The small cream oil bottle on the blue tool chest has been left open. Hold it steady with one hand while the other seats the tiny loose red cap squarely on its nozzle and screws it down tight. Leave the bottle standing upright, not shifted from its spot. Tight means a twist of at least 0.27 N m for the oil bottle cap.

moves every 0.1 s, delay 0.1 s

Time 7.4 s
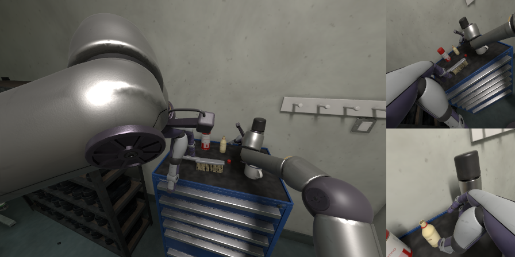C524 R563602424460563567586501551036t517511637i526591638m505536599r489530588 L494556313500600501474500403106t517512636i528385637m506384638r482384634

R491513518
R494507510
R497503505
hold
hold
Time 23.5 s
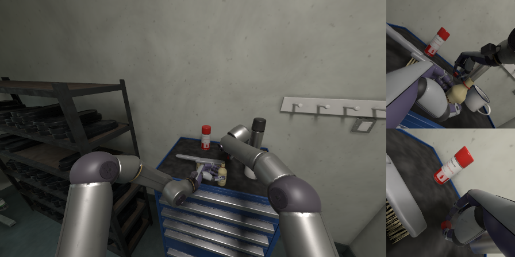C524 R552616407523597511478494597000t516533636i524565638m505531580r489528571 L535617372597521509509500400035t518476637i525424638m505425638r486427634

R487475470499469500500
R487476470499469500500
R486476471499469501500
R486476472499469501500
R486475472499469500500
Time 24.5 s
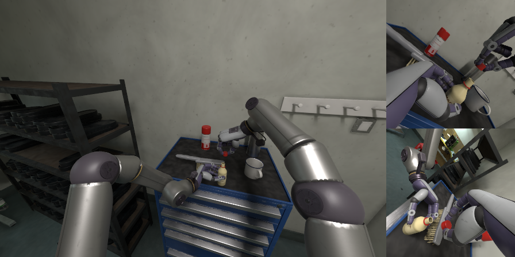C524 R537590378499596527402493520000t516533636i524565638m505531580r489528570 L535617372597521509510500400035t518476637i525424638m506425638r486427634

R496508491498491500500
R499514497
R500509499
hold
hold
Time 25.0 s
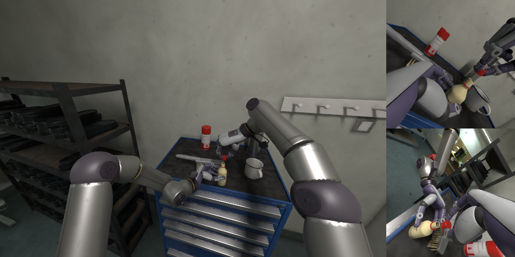C524 R535593375496597526401494509000t516533636i524565638m506531580r489528570 L535617372597521509509500400035t518476637i525424638m506425638r486427634

hold
R499502499 Lt499467489
R499504498
R499504497
R499505497
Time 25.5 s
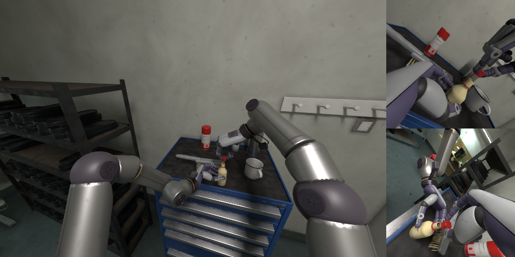C524 R535594374496597525401494509000t516533636i524565638m505531580r489528570 L535617372597521509509500400035t517476637i525424638m505425638r486427634

R498504497
R498504498
R499505498
R500505499
R500505499
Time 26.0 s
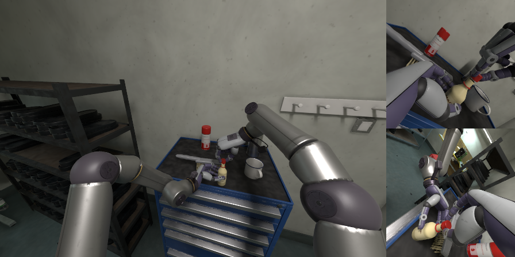C524 R534597373496597525401494509000t516533636i524565638m506531580r489528570 L535617372597521509509500400035t517476637i525424638m506425638r486427634

R500505500
R500504500
R500505500
R500505500
R500505500
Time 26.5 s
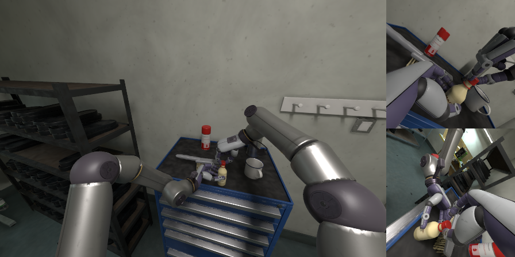C524 R534599372496597525401494509000t516533636i524565638m506531580r489528570 L535617372597521509509500400035t517476637i525424638m506425638r486427634

R500505500
R500505500
R500500500 L500500500500500500500
hold
hold
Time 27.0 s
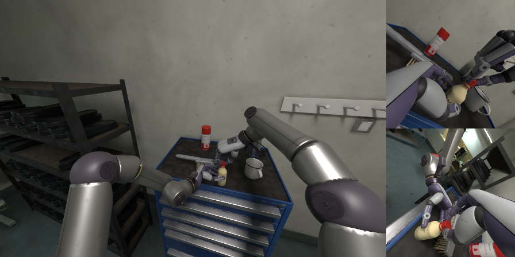C524 R534600372496597525401494509000t516533636i524565638m506531580r489528570 L535617372597521509509500400035t517476637i525424638m505425638r486427634

hold
hold
hold
R500500501498507500500
R500500502495515500500
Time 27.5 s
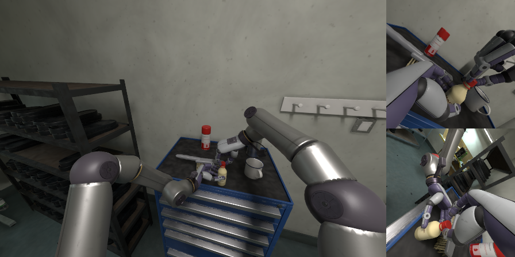C524 R534600372496597525401494510000t516533636i524565638m505531580r489528570 L535617372597521509509500400035t517476637i525424638m505425638r486427634

R500500504488524501500
R500500505482530502500
R501501504486532503500
R501501502492533502500
R502500501496533501500
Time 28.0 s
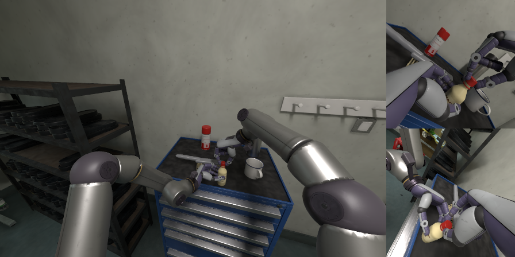C524 R535601373500600502419499558000t516533636i524565638m505531580r489528570 L535617372597521509509500400035t517476637i525424638m506425638r486427634

R501500501499532501500
R501500500501533500500
R501500499501533500500
R501500499501532500500
R501500499500532500500
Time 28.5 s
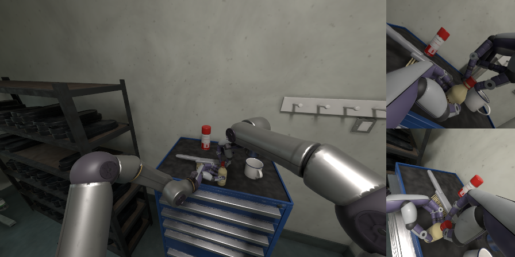C524 R535601373500600500469500595000t516533636i524565638m506531580r489528570 L535617372597521509509500400035t517476637i525424638m505425638r486427634

R500500500500532500500
R501500500501533500500
R500501499501533500500t504512497m500501499
R500501499500533500500
R500500499500533500500
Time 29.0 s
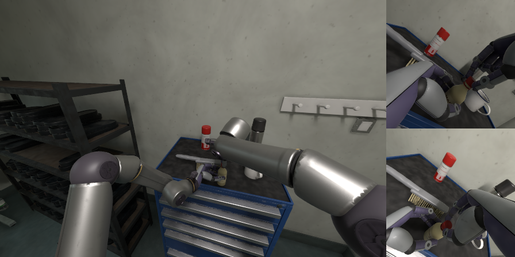C524 R536601373500600500530500596000t516533636i524565638m506532579r489528570 L535617372597521509509500400035t516476637i525424638m506425638r486427634

R501500499500532500500
R500500499500533500500
R500500499500532501500
R500501499500532502500
R500501498502532503500
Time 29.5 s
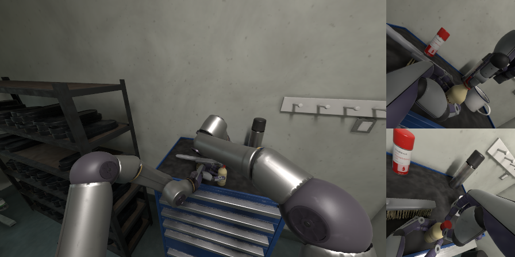C524 R536601372499600501580500560000t517533636i524565638m505532579r489528570 L535617372597521509509500400035t516476637i525424638m505425638r486427634

R500501497506532505500
R500501496510532506500 Lt501467489i499518495m500509497
R499502496513533506500
R499502495515533506500
R498502495516533504500
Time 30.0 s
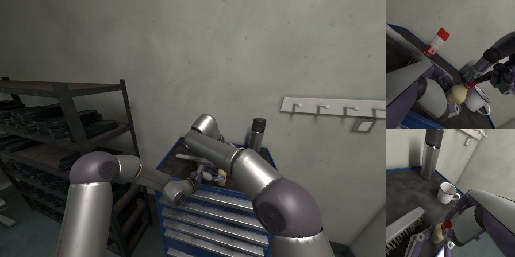C524 R536601371495598521600505502000t517533636i524565638m506532579r489528570 L535617372597521509509501400035t516476637i525424638m506425638r486427634

R497502496515531502500
R497502498512526500500
R498502498509519499500
R499501499505510500500
hold
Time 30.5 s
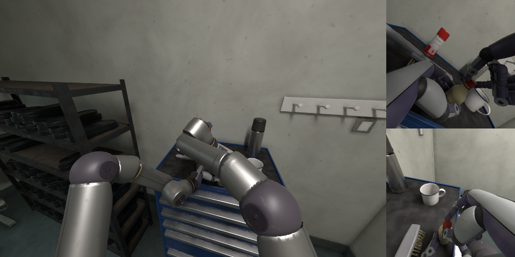C524 R535602370509590543590511458000t517533636i524565638m505532579r489528570 L535617372597521509509501400035t516476637i525424638m505425638r486427634

R500501500500500500500
hold
hold
Rt501509498i499491497
Rt501503499i500497499
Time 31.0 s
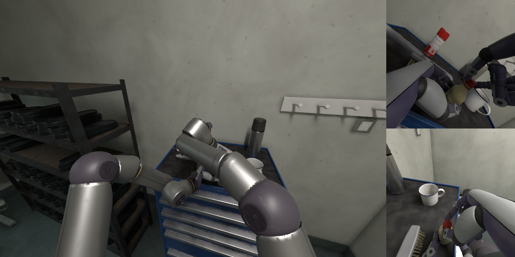C524 R535602370509589544590511457000t517533636i524565638m506532579r489528570 L535617372597521509509501400035t516476637i525424638m505425638r486427634

Rt500499500i500501500
Rt500499500i500501500
Rt500499500i500502500 Lt503467489
Rt500498500i500502500
Rt500496500i500504500
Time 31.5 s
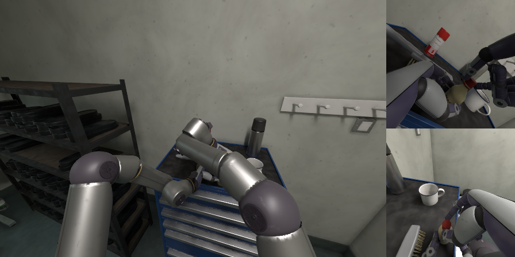C524 R535602370509590544590511457003t517530637i524567638m506532579r489528570 L535617372597521509509500400035t517476637i525424638m506425638r486427634

Rt500497500i500504500m500500502r500500502
Rt500499500i501504500m500502510r500501509
Rt500501500i500503500m500502513r500501512
Rm500502513r500502511
Rm500502509r500502508
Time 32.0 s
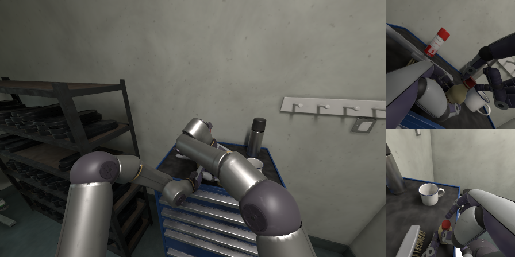C524 R535602370509590544590511458009t517528637i524573638m505534590r489528581 L535617372597521509509500400035t517476637i525424638m506425638r486427634

R500500500499499500500m500502506r500502505
R501499501496491501500r500501503
R502499502491481501500m500501502r500500502
R503498503485471499500
R503498504481463497500r500500501
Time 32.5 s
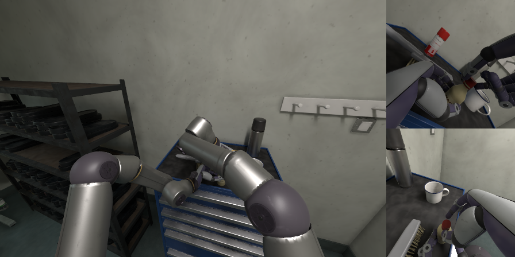C524 R535602371501594535596509475010t517528637i524573638m505536598r489530588 L535617372597521509509500400035t517476637i525424638m506425638r486427634

R502498505480458495500
R501498505481457493500
R501499504487458492500
R500499503493458493500
R500499501497458496500
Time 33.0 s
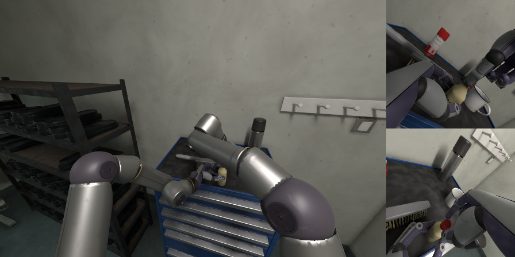C524 R536601371498600501587501550010t517528637i524573638m506536598r489530588 L535617372597521509509500400035t517476637i525424638m505425638r486427634

R500500501500458499500
R500500501501458500500
R500500501500459501500
R499499501500459501500
R500499501501458501500
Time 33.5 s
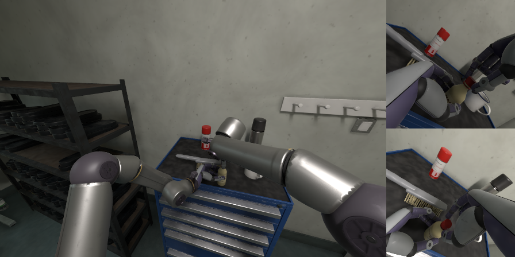C524 R536601372501600499525501597010t517528637i524573638m505536598r489530588 L535617372597521509509500400035t517476637i525424638m506425638r486427634

R500500501501461501500
R500500501500462500500
R499500501500462500500
R499500501500461501500
R498500501500460500500
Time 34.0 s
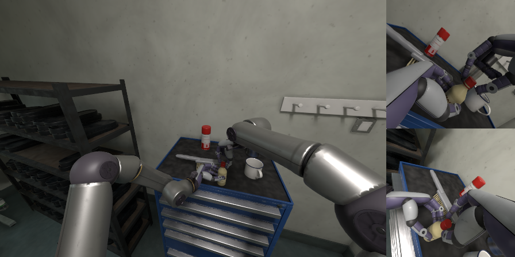C524 R536601373501600500452500588010t517528637i524573638m505536598r489530588 L535617372597521509510500400035t517476637i525424638m506425638r486427634

R497500500501459499500
R497500498507458498500
R498500496515457497500
R499500496516465498500
R499500497512474499500
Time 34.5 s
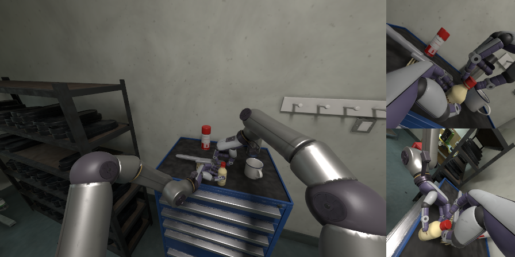C524 R534601373501598517404496529010t517528637i524573638m506536598r489530588 L535617372597521509510500400035t517476637i525424638m506425638r486427634

R500501498507484500500
hold
hold
R500501500499499500500i500499500
Rt500504500i500495500
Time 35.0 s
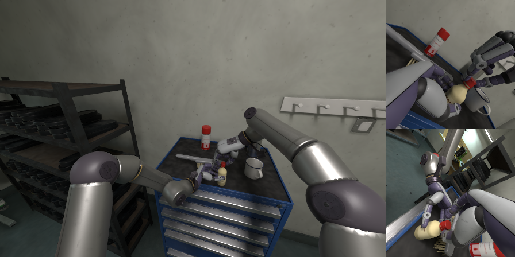C524 R534601373496596526401494509010t517528637i524573638m506536598r489530588 L535617372597521509509500400035t517476637i525424638m506425638r486427634

R500500501499500500500
Rt500504500i500495500
Rt499504500i499495500
Rt499499500i499495500
Rt500501499i500498499
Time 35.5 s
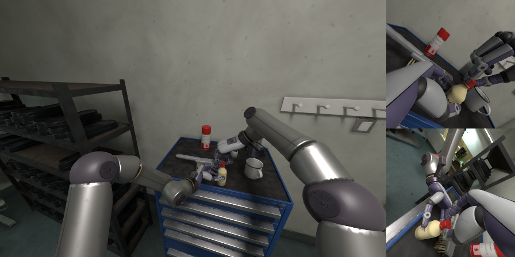C524 R534601373496597525401494509003t517532637i524567639m506536598r489530588 L535617372597521509510500400035t517475637i525424638m505425638r486427634

Rt501507498i500494497m500499498r500500498
Rt501513497i499490496m500498495r500498495
R500500500500501500500t501513497i499488496m500498495
R500500500499506500500m500498495r500499495
R500500501496512500500m500498495r500499495
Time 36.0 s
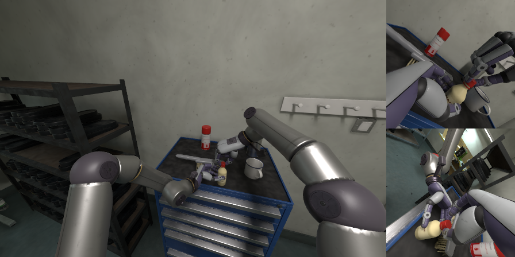C524 R534601373497597525401494511000t516534636i524565638m505534593r489529584 L535617372597521509510500400035t517475637i525424638m505425638r486427634

R500500503489520501500m500498495r500499495
R500500504483526502500t503512497m500498495r500499495
R501500504485528502500m500499495r500499495
R502500503489528502500m500499495r500499495
R501500501495528502500m500499495r500500495
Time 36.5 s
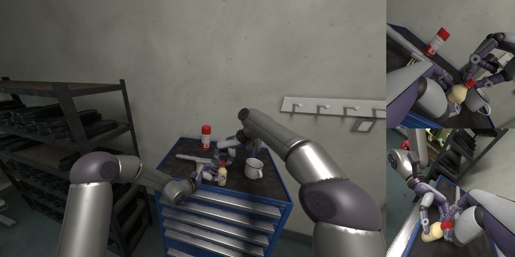C524 R535601373500600502415499552000t515534636i524565638m506532586r489527575 L535617372597521509509500400035t517475637i525424638m505424638r486427634

R501500500499526501500t504512497m500499495
R501500499500522500500
R500500499501516500500m500501497r500501498
R500500499501508500500
R500500500500502500500
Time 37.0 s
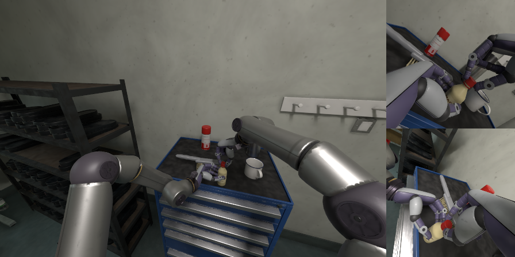C524 R535601373499600500442500581000t515534636i524565638m506531580r489528571 L535617372597521509509500400035t517475637i525424638m506424638r486427634

hold
hold
Rt503509498i499491497
Rt501503499i500497499
Rt500499500i500501500 Lt500468489r500505498
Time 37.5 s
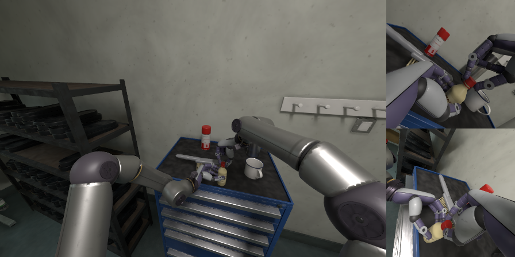C524 R535601373499600500442500582000t515534636i524565638m505532579r489528570 L535617372597521509509500400035t518475637i525424638m506424638r486427634

Rt500499500i500501500
Rt500498500i500502500
Rt500498500i500502500
Rt500496500i500504500
Rt501497500i500505500m500501506r500500505
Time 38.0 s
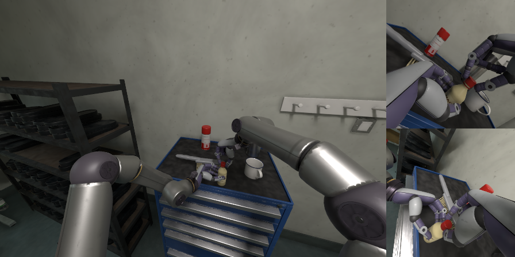C524 R535601373499600500442500582003t515531636i524568638m505532579r489528570 L535617372597521509509500400035t517475636i525424638m506424638r486427633

Rt501499500m500502510r500501510
Rt501500500m500502510r500501510
Rt501500500i500501500m500503510r500502510
Rm500502509r500502508
R500500500500499500500m500502507
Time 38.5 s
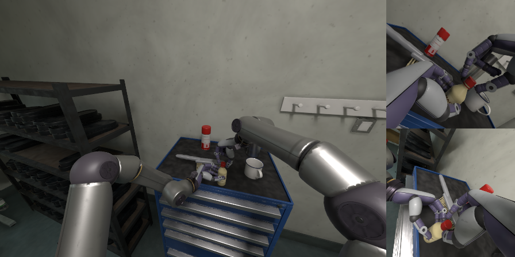C524 R535601373499600500442500582009t516529636i524573638m505535593r489530584 L535617372597521509509500400035t517475636i525424638m506424638r486427633

R500499500500493499500r500501503
R500499499501484499500
R499500499502474498500
R499500499505467497500m500500501
R498501496517463496500
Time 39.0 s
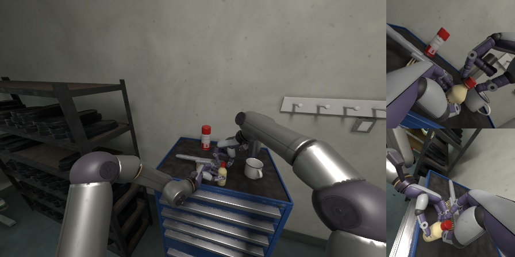C524 R535601373501600503420500561010t516529636i524573638m505536598r489531588 L535617372597521509510500400035t517475636i525424638m506424638r486427633

R500501493529462496500 Lr500504499
R502500493529462498500
R503501496522462501500
R503501498516463504500
R504502499513463505500
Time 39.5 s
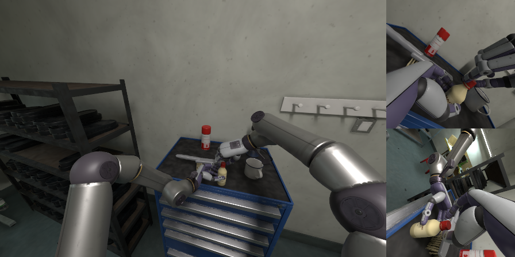C524 R534601372486589543401489491010t516529636i524573638m506536599r489531588 L535617372597521509510500400035t517475636i525424638m506424638r486426633

R504502499511470506500
R503503499509478507500
R502502500505488505500
hold
R500500500500500500500
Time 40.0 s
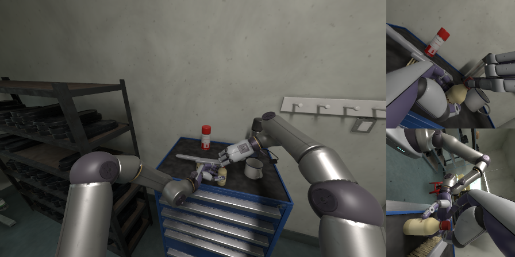C524 R535601372459578546415485450010t516529636i524573638m505536599r489531588 L535617372597521509510500400035t517475636i525424638m506424638r486426634

hold
hold
Rt501502500i500498500 L500501500
Rt500504500i499495500
L500502500
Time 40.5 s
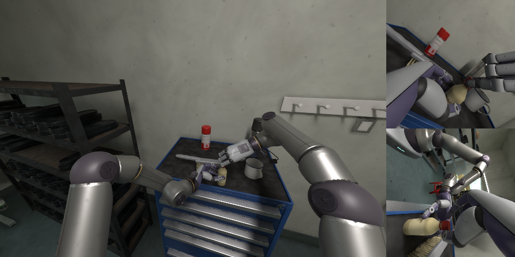C524 R535601372459579546415485450008t516530636i524572638m505536599r489531588 L535617372597521509509501400035t517475636i525424638m506424638r486426634

Rt500503500i500495500
Rt500498500i499495500 L500503500
Ri499495500
Ri499495500
Rt501512498i499490496m500499498r500499498
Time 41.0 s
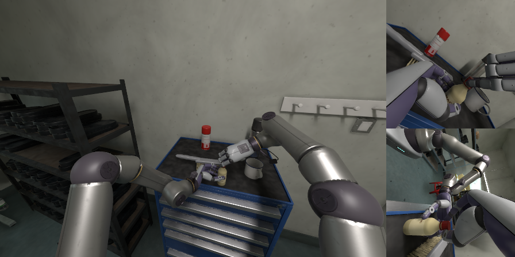C524 R535601372459579546415485450005t516530637i524565638m505536599r489531588 L535617372597521509510501400035t517475636i525424638m505424638r486426634

Rt502522494i498481491m500498495r500498495
Rt502519495i499484492m500498495
Rt502519495i498482493m500498495r500499495
Rt503520494i498481492m500498495r500499495
R500500500i498480491m500498495r500499495
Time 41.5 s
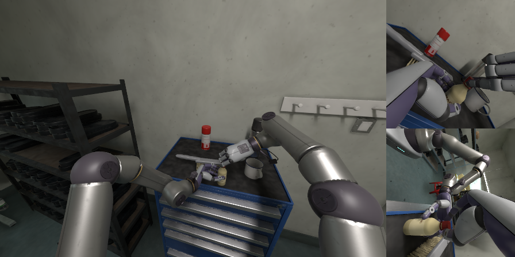C524 R535601372459579546415485450000t515533636i524563638m506534592r489529582 L535617372597521510510501400035t517475636i525424638m505424638r486426634

Rt503522493i498478490m500498495r500499495
R500500500499504499500t504525491i498475488m500499495r500499495
R500500500499508500500t505529490i498472486m500499495r500499495
R499500499500510500500t505531488i497470484m500499495r500500495
R499500500501510500500m500499495
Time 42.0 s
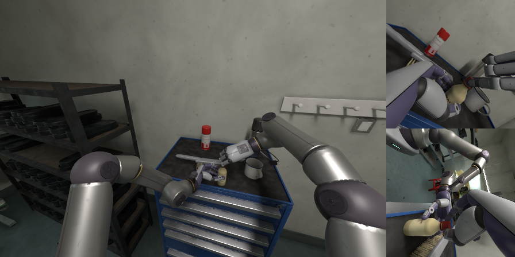C524 R535601372463579548411484457000t514533636i523563638m506531585r489527573 L535617372597521510510501400035t517475636i525424638m505424638r486426634

R500500500t507531488m500500496
Rm500500497r500500499
Rm500501497
hold
R500500500500501499500m500499506
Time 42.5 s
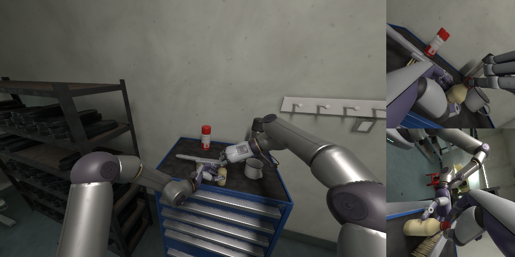C524 R535601372466579551408485463000t514533636i523563638m505532579r489528571 L535617372597521510510501400035t517475636i525424638m506424638r486426634

Rm500503510
Rm500503510
Rm500504510
Rm500504510
Rm500505510
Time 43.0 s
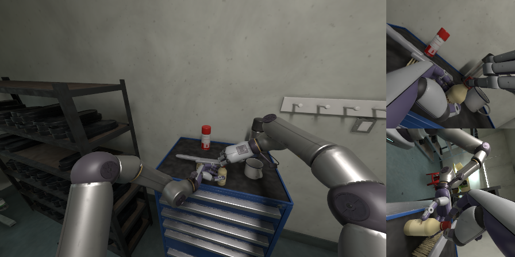C524 R535601371467579552408485464000t514533636i523563638m505535592r489528571 L535617372597521510510501400035t517475636i525424638m506424638r486426634

Rm500504509
Rm500503507
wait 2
Rm500500504
Rm500500504
Rm500501504
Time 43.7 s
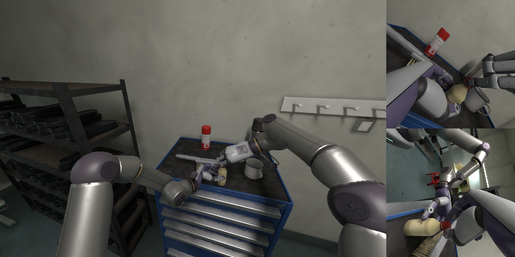C524 R535601371467579552408485464002t514533636i523563638m505540605r489528571 L535617372597521510510501400035t517475636i525424638m506424638r486426634

Rm500501505
hold
Rm500501504
Rm500501504
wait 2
Rm500501504
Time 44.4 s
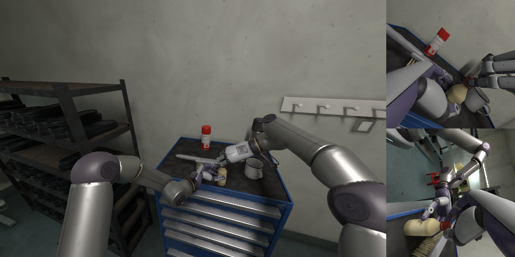C524 R535601371467579552408485464003t514533636i523563638m505543617r489528571 L535617372597521510510501400035t517475636i525424638m505424638r486426634

hold
Rm500502504
Rm500502504
Rm500502504
Rm500502504
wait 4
Rm500502504
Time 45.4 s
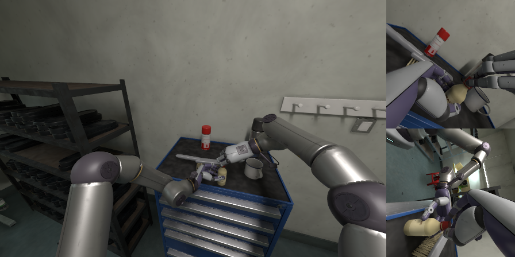C524 R535601371467579552408485464005t514533636i523563638m506546625r489528571 L535617372597521510510501400035t517475636i525424638m506424638r486426634

hold
Rm500502504
Rm500503504
Rm500505505
Rm500506505
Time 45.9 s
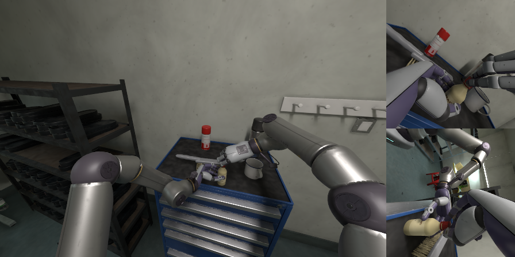C524 R535601371467579552408485464005t514534636i523563638m506547628r489528571 L535617372597521510510501400035t517475636i525424638m506424638r486426634

hold
hold
hold
R500504501
R500507501
